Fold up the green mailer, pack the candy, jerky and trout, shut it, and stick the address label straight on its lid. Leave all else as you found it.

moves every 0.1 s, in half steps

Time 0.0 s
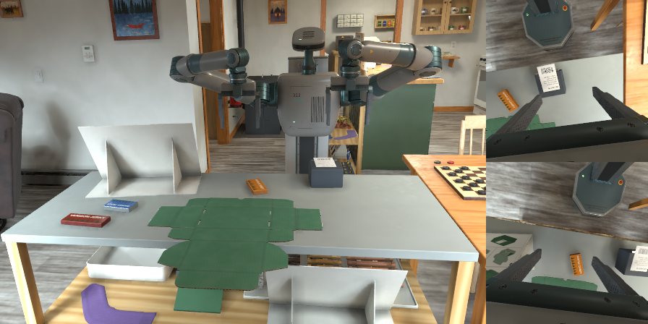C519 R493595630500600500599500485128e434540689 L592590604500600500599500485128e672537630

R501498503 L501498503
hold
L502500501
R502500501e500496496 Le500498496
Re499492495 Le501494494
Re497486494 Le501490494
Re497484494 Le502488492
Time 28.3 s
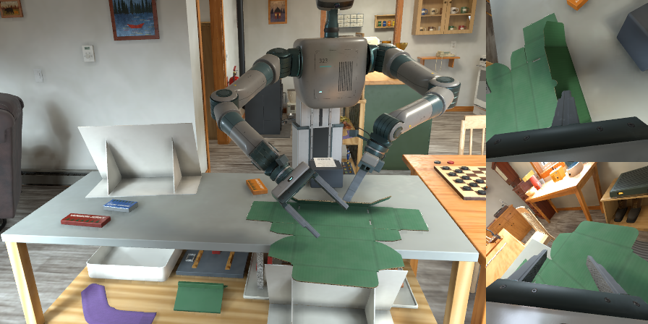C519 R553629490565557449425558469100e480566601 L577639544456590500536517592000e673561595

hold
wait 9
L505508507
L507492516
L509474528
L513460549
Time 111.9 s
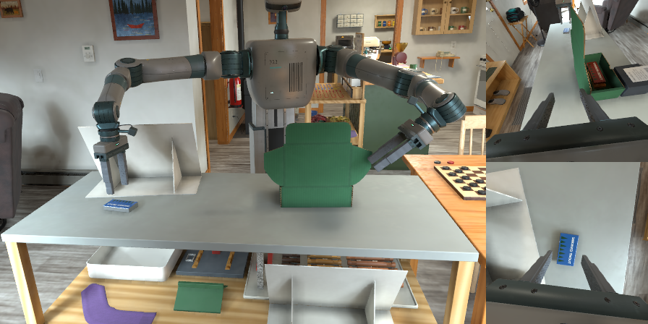C519 R385629568500600500468500405074e386538651 L593605534424564507509500600064e651555615

hold
hold
R502514504
R501532503
R501552503
R501562503
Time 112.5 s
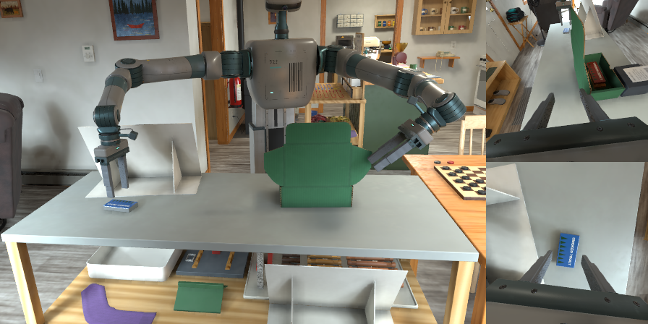C519 R385634568500600500468500405074e386539649 L593605534424564507509500600064e651555615

R501560503
R501552503
R501542503
R501534503
R501522503
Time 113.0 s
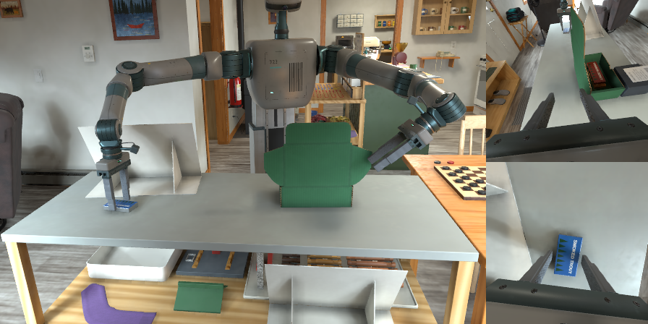C519 R384644568500600500468500405074e388542646 L593605534424564507509500600064e651555615

hold
hold
hold
R503498502500500500469
hold
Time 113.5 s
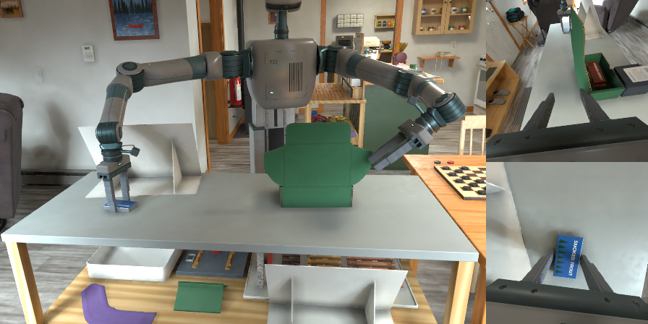C519 R384647568500600500468500405057e388542646 L593605534424564507509500600064e651555615

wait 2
R501494503
R501478503
R501460503
R502436501
R502422504
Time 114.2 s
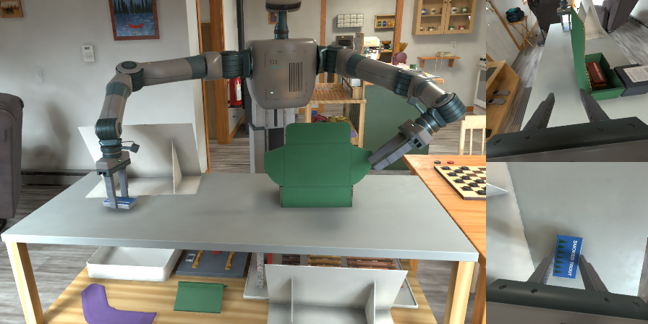C519 R384642568500600500468500405057e387541647 L593605534424564507509500600064e651555615

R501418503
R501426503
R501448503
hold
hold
